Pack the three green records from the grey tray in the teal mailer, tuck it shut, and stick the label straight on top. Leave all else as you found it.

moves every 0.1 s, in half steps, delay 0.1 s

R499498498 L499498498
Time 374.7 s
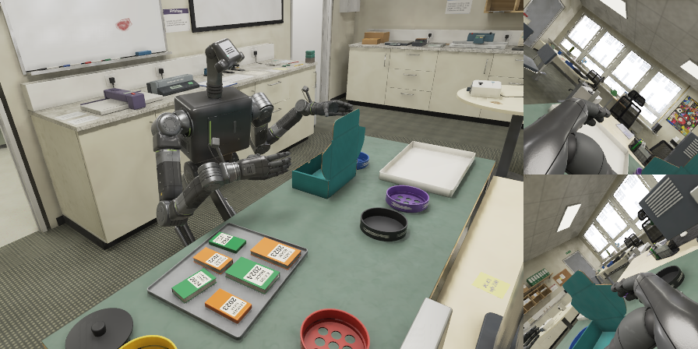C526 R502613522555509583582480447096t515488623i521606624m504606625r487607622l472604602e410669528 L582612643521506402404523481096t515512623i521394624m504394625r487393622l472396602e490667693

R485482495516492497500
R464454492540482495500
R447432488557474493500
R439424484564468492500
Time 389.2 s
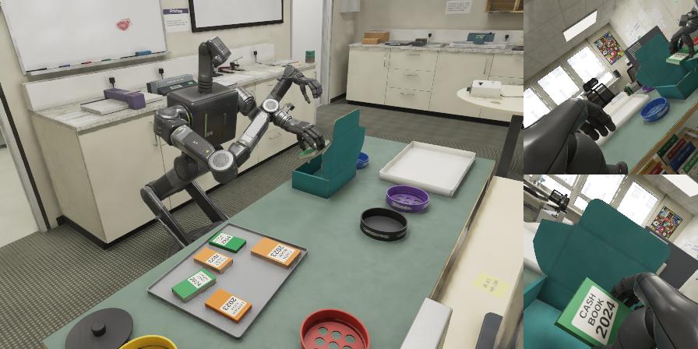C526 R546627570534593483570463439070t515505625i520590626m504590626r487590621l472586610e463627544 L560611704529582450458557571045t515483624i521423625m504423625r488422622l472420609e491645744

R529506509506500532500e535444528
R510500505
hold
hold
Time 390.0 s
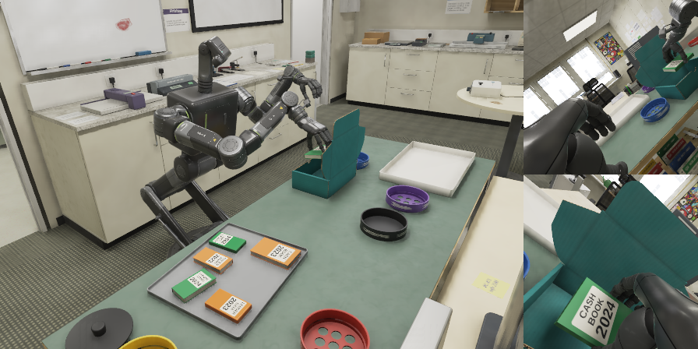C526 R552632571512599490577484438070t515505625i520590626m504590626r487590621l472587610e467618547 L560611704529582450458557571045t515483624i521423625m504423625r488422622l472420609e490645744

R523558480517498520500e504470499
R512562487510500512500e500480494
R503568495505500506500e497490490
R497572497e494502490
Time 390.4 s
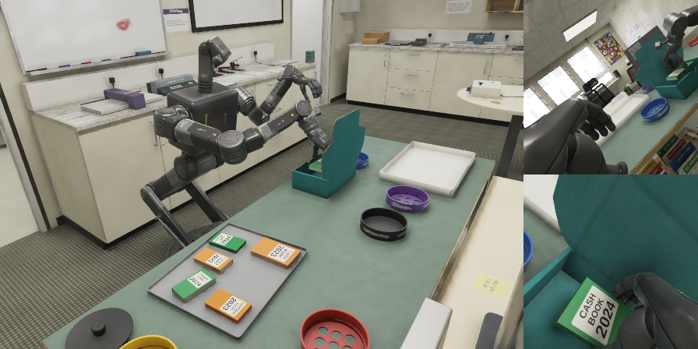C526 R556643568501600499578499437070t515505625i520590626m504590626r487590621l472587610e467614546 L560611704529582450458557571045t515483624i521423625m504423625r488422622l472420609e490645744

R497568497e495516497
R497550500e496520501
R497530500t500517499i500491500m500496500l500503499
Rt500506500i500497500m500499500r500499500l500501500
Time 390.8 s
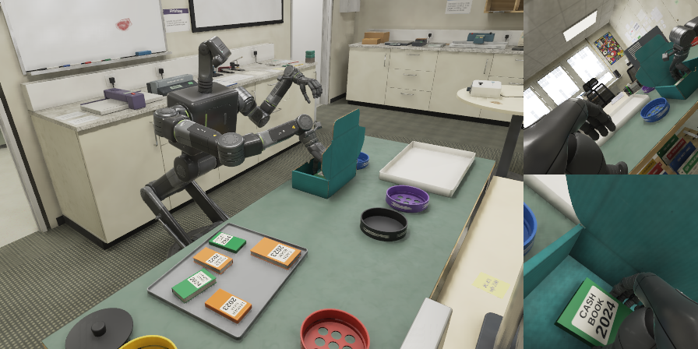C526 R556657568500600500578500437070t515505625i520590626m504590626r487590621l472587610e466617545 L560611704529582450458557571045t515483624i521423625m504423625r488422622l472420609e490645744

Rt500499500i500501500m500501500r500501500
Rt500499500i500501500m500501500r500502500l500501500
Rt500498500i500502500m500502500r500502500l500502499
Rt500498500i500502500m500503500r500503500l500502499
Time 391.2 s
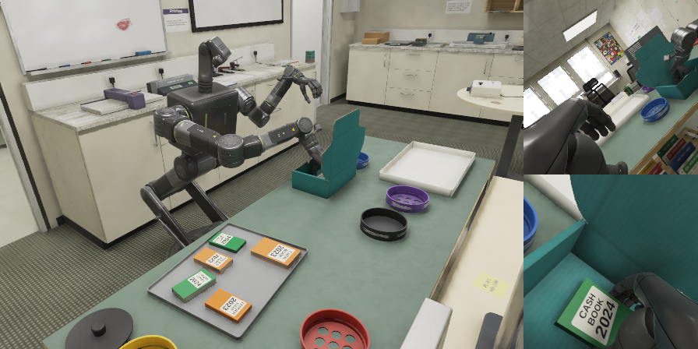C526 R556658568500600500578500437074t515503625i520592626m504592626r487592621l473588610e466617545 L560611704529582450458557571045t515483624i521423625m504423625r488422622l472420609e490645744

Rt500494500i500506500m500506500r500506500l499507497
Rt500494500i500505500m500504500l500507498
Ri500503500
Rl499507497
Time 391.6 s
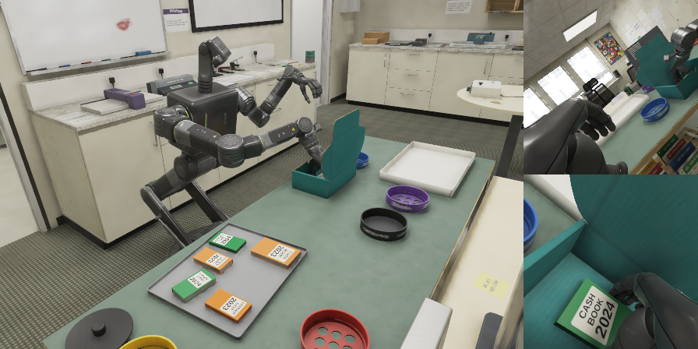C526 R556658568500600500578500437086t515497625i521597626m504597626r487598621l473592608e466617545 L560611704529582450458557571045t515483624i521423625m504423625r488422622l472420609e490645744

Rl499505498
hold
Rl500502499
hold
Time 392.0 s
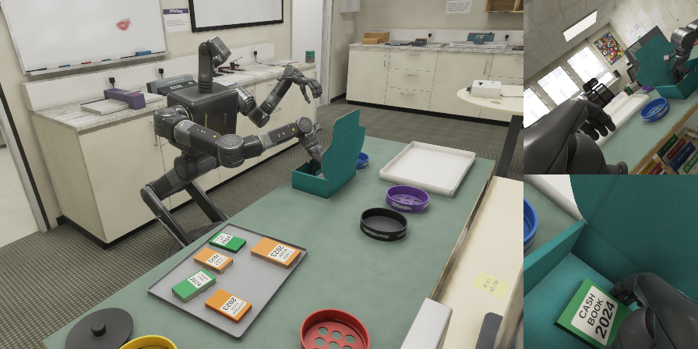C526 R556658568500600500578500437086t515496625i521597626m504597626r487598621l472597606e466617545 L560611704529582450458557571045t515483624i521423625m504423625r488422622l472420609e490645744

hold
R497460500
R497422500
R497396500
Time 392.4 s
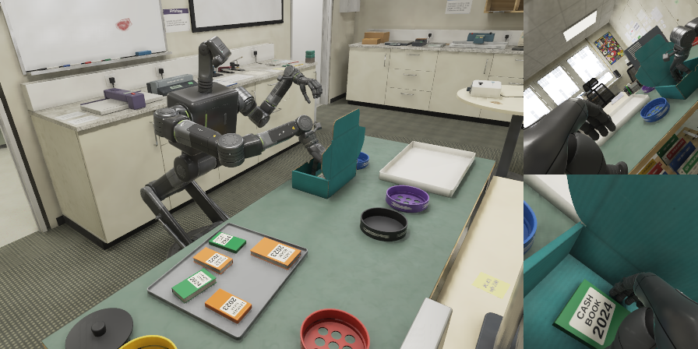C526 R556651568500600500578500437086t515496625i521597626m504597626r487598621l473595607e466614545 L560611704529582450458557571045t515483624i521423625m504423625r488422622l472420609e490645744

R489402494497500497500i500501500
R468418472492502488500t500505501i500498501m500499500e479462463
R441436450487502479500t500501500i500498500r500499500l500502499e448478431
R420452432485502473500t500504501e426496414
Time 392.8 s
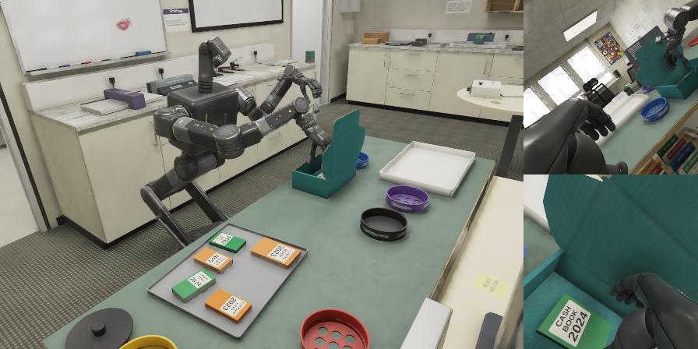C526 R550635563507600495577491437083t515499625i521596626m504596626r487598621l473595607e462607538 L560612704529582450458557570045t515483624i521423625m504423625r488422622l472420609e491645744

R412456425482502470500t500499499i500501499r500498500l499501499e413502414
R411464424482504470500t500501500i500501500e407506419
R414464424482504470500t500507501i500498501m500498500e402506429
R412468420482504473500t499500500i500499500m501500500r500499500e394506435
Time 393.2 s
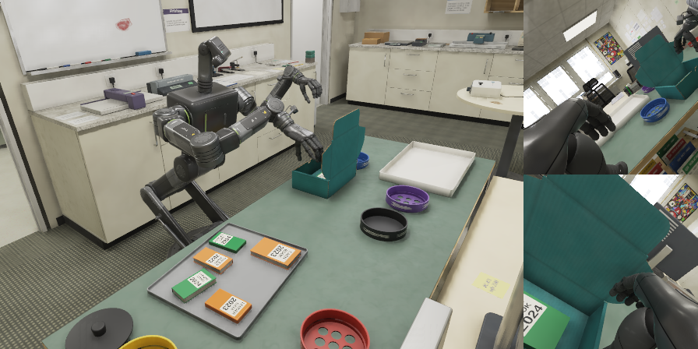C526 R534627548527595483572468438081t515500625i521596626m504596626r487596621l473593608e443607522 L560611704529582450458557571045t515483624i521423625m504423625r488422622l472420609e491645744

R414472418483502477500t500505500i500496500m500499500r500499500l500502499e391506444
R417480416484504482500t500496499i501501499m500499500r500499500e390506452
R421484415485504486500t500499500i500501500r500498500e392506464
R424490412487504490500t500505500i500497500m500496499e387504470
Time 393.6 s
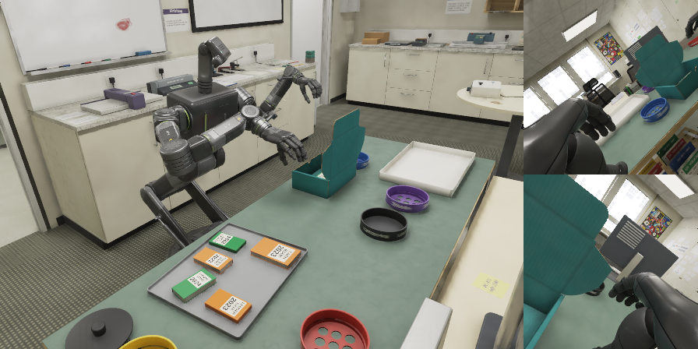C526 R518622531540587472564451441079t515501625i521595625m504594626r487595621l473592608e421609512 L560611704529582450458558570045t515483624i521423625m504423625r488422622l472420609e491645744

R425496409488504495500t500499500i500499500m500500499l499502499e387502479
R428504407489504499500t500505500i500496500m500499500e389500487
R429506405489506502500t500498499i500500499m500499500r500499500e393498495
R429512403490506506500t500501500i500499500l499503499e398496501
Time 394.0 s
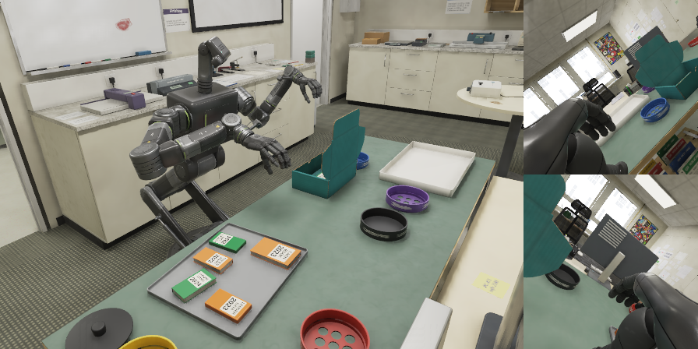C526 R503622513540584463562445444073t515505625i521591625m504593625r487593621l473591609e398609509 L560611704529582450459558571045t515483624i521423625m504423625r488422622l472420609e491645744

R432516403491506508500t500498499m500498500r500498500l499502499e405496506
R432516400492506509500e411494510
R432514400494506511500t500499500r500498500e417492514
R432514400495506510500t499500500i500499500e425490517
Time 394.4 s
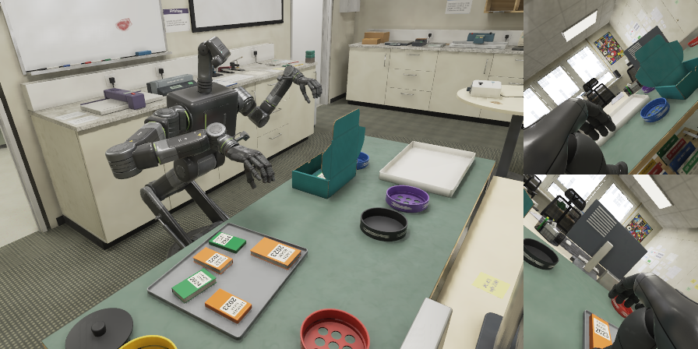C526 R490625493533584457563446444074t515503624i521592626m504591625r487592621l473589609e381608511 L560611704529582450459558571045t515483624i521423625m504423625r488422622l472420609e491645744

R432516400498506510500t500501500
R432514400501504510500t500501500
R432514400503504510500i500499500m500499500l499503499
R432512400506504510500
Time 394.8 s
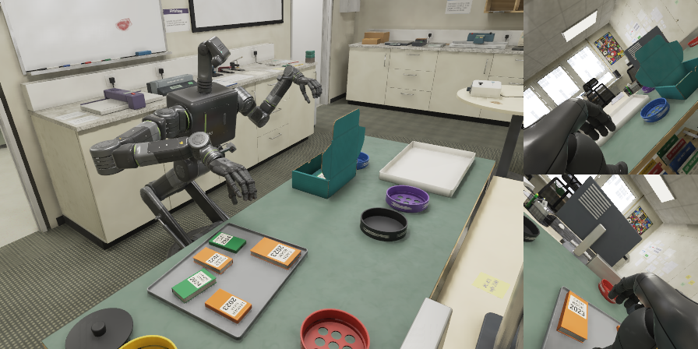C526 R476628474526586456565451442072t515504624i521591625m504591625r487591621l473589609e368606515 L560611704529582450459558571045t515483624i521423625m504423625r488422622l472420609e491645744

R432512400508504512500
R434512399510502512500
R434510399513502512500
R434510399516502513500
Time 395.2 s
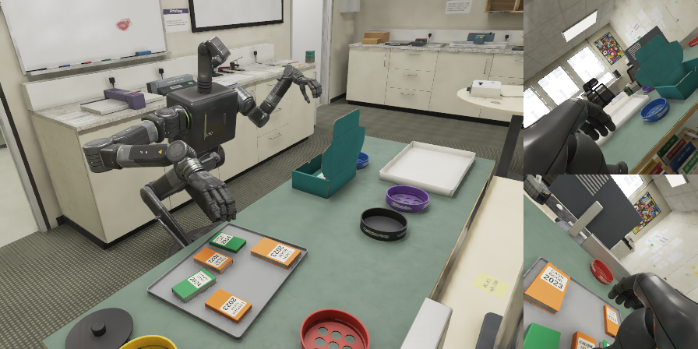C526 R462631454518591462568461438072t515504624i521590625m504590625r487591621l473590609e364605517 L560611704529582450459558571045t515483624i521423625m504423625r488422622l472420609e491645744

R432510400516504513500
R432512400515504511500e522490489
R438510406513502512500e532494488
R459504437e525494489
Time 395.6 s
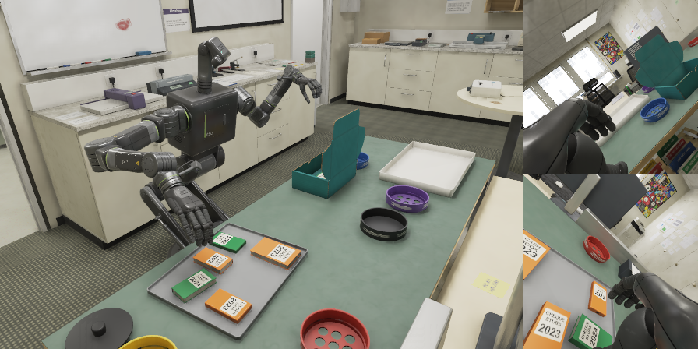C526 R450634437510595471569472433072t515504624i521590625m504590625r487591621l473590609e366604516 L560611704529582450459557571045t515483624i521423625m504423625r488422622l472420609e491645744

R483504475e512500495
hold
hold
R500498503500500500500
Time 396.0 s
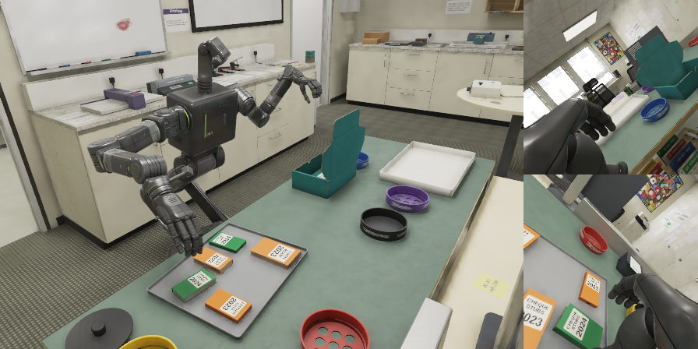C526 R446634432508596473570475433072t515504624i521590625m504590625r487591621l473590609e370604514 L560611704529582450459557571045t515483624i521423625m504423625r488422622l472420609e491645744

hold
hold
R505520488511502504500t500503500i500499500m500499500r500499500l500501500
R508542475522502507500t500508500i500497500m500498500r500498500
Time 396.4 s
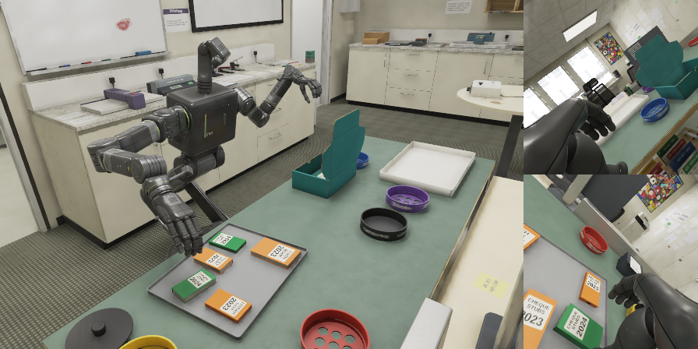C526 R446635431507597476569477432071t515504624i521590625m504590625r487591621l473590609e371604514 L560611704529582450459558571045t515483624i521423625m504423625r488422622l472420609e491645744

R512558468529500509500t500502500i500499500m500499500
R512558468529500509500t500506500i500496500m500497500
R511556472525500508500t500497500i501500500m500499500
R507552481518500506500
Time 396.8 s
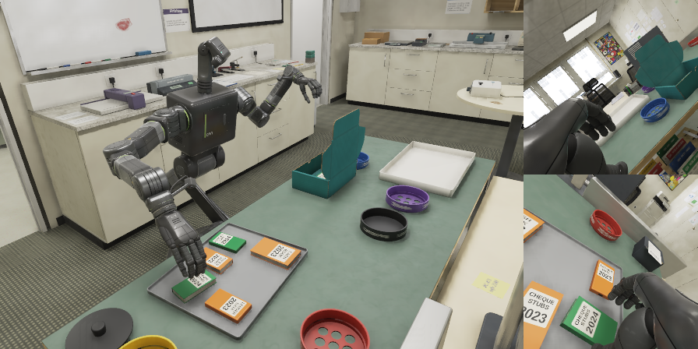C526 R448646426502600493570494429064t515509624i521587625m504588625r487589621l472591609e383605510 L560611704529582451459557571045t515483624i521423625m504423625r488422622l472420609e491645744

R504552489511500504500i500501500
R500550494t500503500i500497500m500497500r500497500l500497501
R499538498t500510500i500491500m500492500r500491500l500491501
R497524500t500502500i500499500m500499500r500493500l500494500
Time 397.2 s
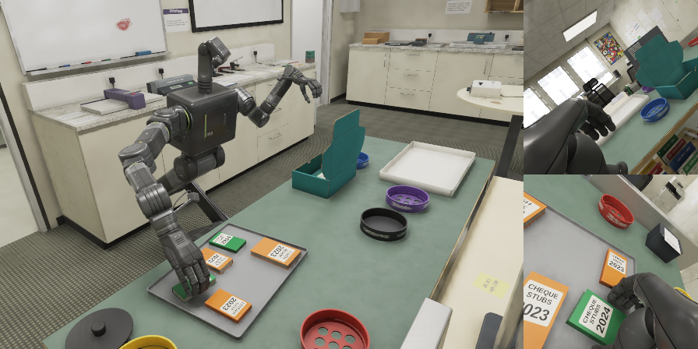C526 R448657425500600501570500429060t515510625i521584626m504585625r487586621l473587610e395609509 L560611704529582450458557571045t515483624i521423625m504423625r488422622l472420609e491645744

Rt500508500i500496500m500498500r500494500l500494499
Rt501516498i499492499m500495499r500495500l500496499
Rt501522496i499487499m500492499
R500500500r500497500
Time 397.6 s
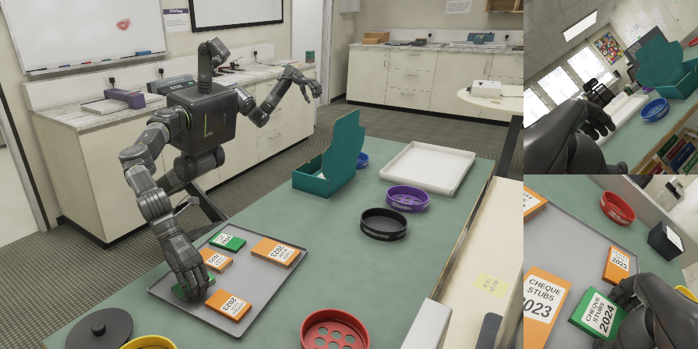C526 R448658425500600500570500429051t516516624i521581625m504581625r487580621l473580609e395610509 L560611704529582450459557571045t515483624i521423625m504423625r488422622l472420609e491645744

Rt501521496i500487498m500493499r500497500l500497500
hold
R500500500
Rt500521496i500488499r501496500
R500496500
R500474500
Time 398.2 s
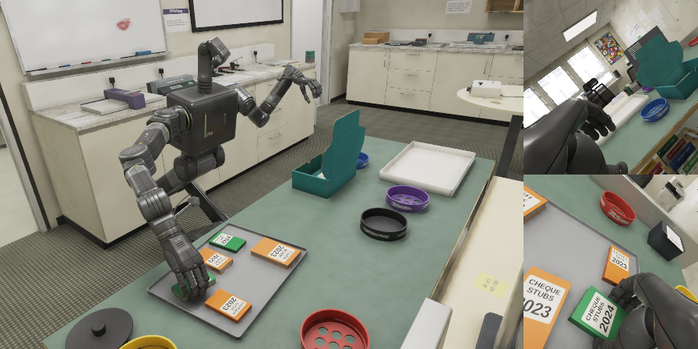C526 R448658425500600500570500429050t516516624i521580625m504580625r487580622l473577609e395610509 L560611704529582450459557571045t515483624i521423625m504423625r488422622l472420609e491645744

R501448502
R505434509497500497500
R512440524493500495500
R524458543488500492500e430490508
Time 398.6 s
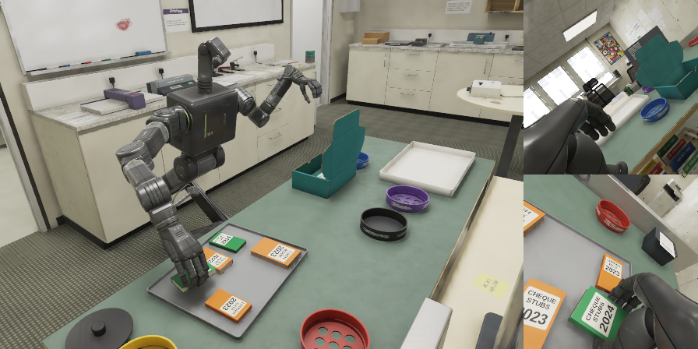C526 R449649426501600499570498429050t516516624i521580625m504580625r488580622l473577609e394607509 L560611704529582450458557571045t515483624i521423625m504423625r488422622l472420609e491645744

R535476559482500489500e417496514
R545486577478498484500e415500518
R554490591473498481500
R563488601472496479500
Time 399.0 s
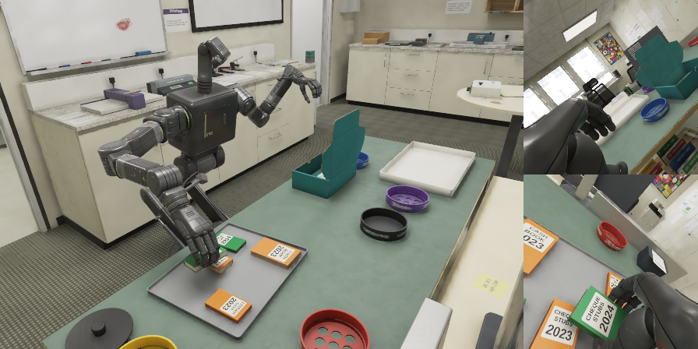C526 R458644439511598483569480431050t516516624i521580625m504580625r488580622l473577609e375606513 L560611704529582450459557571045t515483624i521423625m504423625r488422622l472420609e491645744

R566490607472496479500
R567490606475496480500
R566490604477496480500t499521496
R567488603483496480500
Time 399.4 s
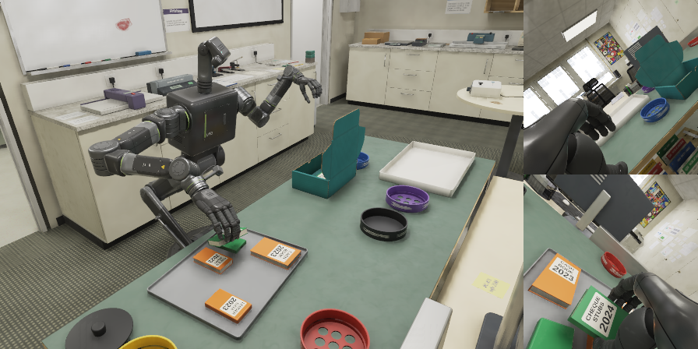C526 R472642459524591465567459438050t516516624i521580625m504580625r488580622l473577609e369608515 L560611704529582450459557571045t515483624i521423625m504423625r488422622l472420609e491645744

R565488600487496482500
R566488599490496485500e529514491
R565490597495496488500e542512488
R566488599499496490500e554514486
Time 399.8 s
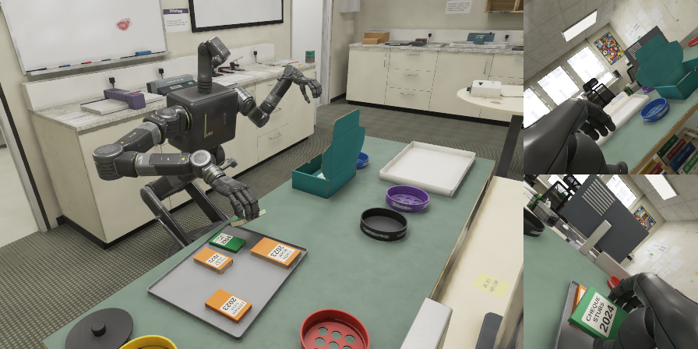C526 R486639479534585459563447444050t515515624i521580625m504580625r488580622l473577609e374611513 L560611704529582450459557571045t515483624i521423625m504423625r488422622l472420609e491645744

R565490597503496492500e562518486
R565488597503496492500e568518487
R565488597506496492500e575518489
R565488597508494493500e584518494
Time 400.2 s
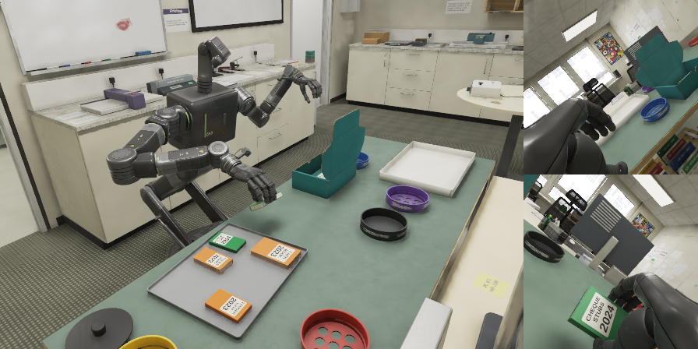C526 R499637498541583462562445444050t515515624i521580625m504580625r488580622l473577609e387614511 L560611704529582450458557571045t515483624i521423625m504423625r488422622l472420609e491645744

R567488596509494495500e590516497
R565488594509496498500t499520497i500489499e598512500
R565488597508496501500e606508507
R565486597508496503500e610504514
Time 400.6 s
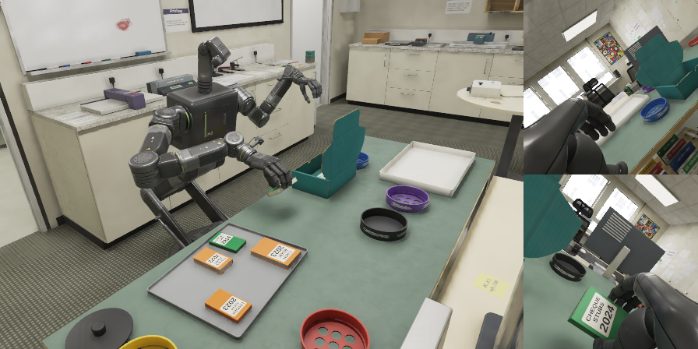C526 R513635518543584468562447443050t515515624i521580625m504580625r488580622l473577609e406617510 L560611704529582450458557571045t515483624i521423625m504423625r488422622l472420609e491645744

R567486596509496508500e613498521
R567486596509496511500t500519497i500490499m501495500r500497499e618494530
R565486594508498512500i500491499e616488537
R567484596509498513500t500518497e617484547
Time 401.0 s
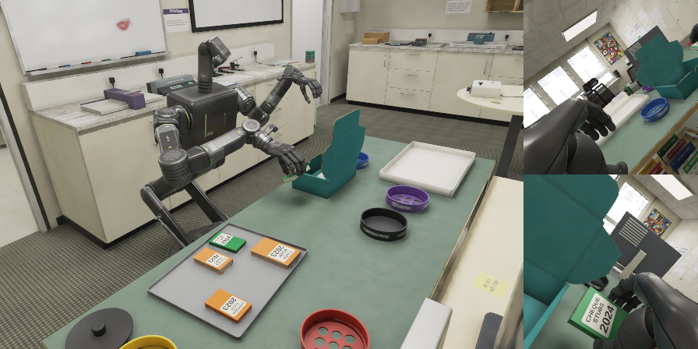C526 R526633537538589475567454441050t514515624i521580625m505580625r488580621l473577609e429616516 L560611704529582450458557571045t515483624i521423625m504423625r488422622l472420609e491645744

R565484594510498518500m500495499e612478557
R567484596510498518500e609476565
R568484597510498521500t500517497i500492499r500497500e606472575
R568486597510498521500e600472583
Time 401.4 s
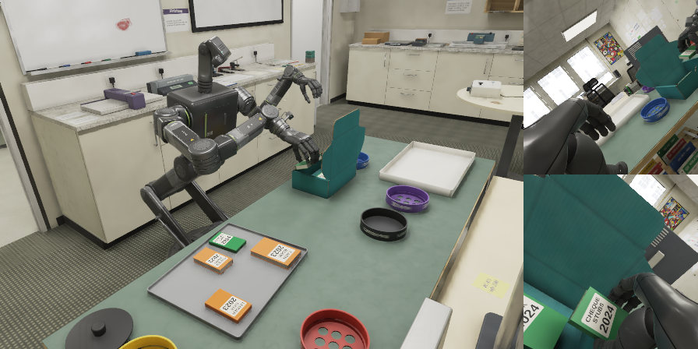C526 R540631556527595481572468439050t514515624i521580625m504580625r487580621l473577609e451612528 L560612704529582450458557571045t515483624i521423625m504423625r488422622l472420609e491645744

R568484594510498521500e591470591
R554486578507498515500t501518497e568476579
R528490545504498507500e536486545
hold
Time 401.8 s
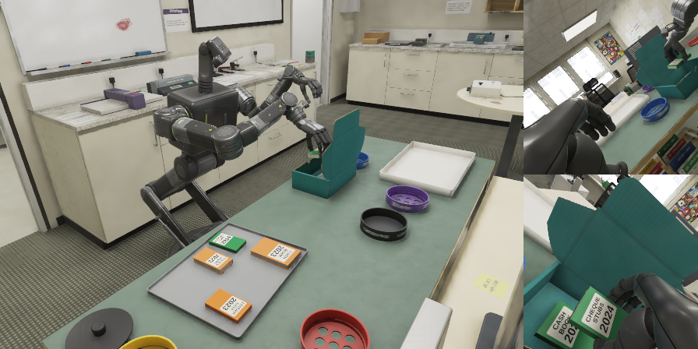C526 R551629572516598487576479439050t515515624i522580625m504580625r487580622l473577609e465607542 L560612705529582450458557571045t515483624i521423625m504423625r488422622l472420609e490645744

hold
R497498497502500499500
R499500498t501519497i499491499
R508516493507500508500
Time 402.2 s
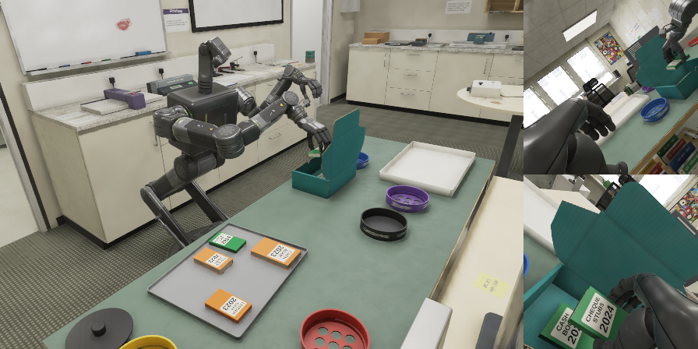C526 R551629572516598487576479439050t515515624i521580625m504580625r487580622l473577609e465607542 L560611704529582450458557571045t515483624i521423625m504423625r488422622l472420609e491645744

R517534486513500515500
R521546479517500520500
R521550479517500520500e510502515
R515554484512500516500e506496510
